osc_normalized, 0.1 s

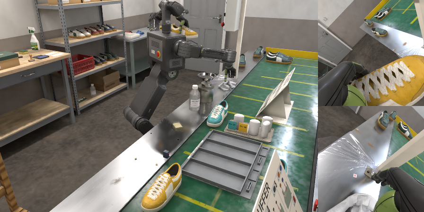R 614 -41 82, 0 2 -100, 88 47 1, 96, tips 16 -13 123, 21 106 124, 4 106 125, -12 107 122, -28 104 102. L 332 237 467, 1 2 -100, -94 -34 -1, 74, tips 14 0 124, 21 -89 125, 4 -88 126, -12 -89 122, -27 -89 109. Base. Camera -927 -1618 837, 43 79 -43, 87 -48 -1

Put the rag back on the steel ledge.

[0.001, -0.003, 0.060, 0.000, 0.000, 0.000, -1.00, 0.000, 0.000, 0.000, 0.000, 0.000, 0.000, 0.000, 0.000, 0.000, 0.000, 0.000, 0.000, 0.000, 0.000, 0.000, 0.000, -0.033, -0.002, 0.000, -0.001, 0.095, -0.23, 0.000, 0.000, 0.000, 0.000, 0.000, 0.000, 0.000, 0.000, 0.000, 0.000, 0.000, 0.000, 0.000, 0.000, 0.000, 0.000, 0.000, 0.000]
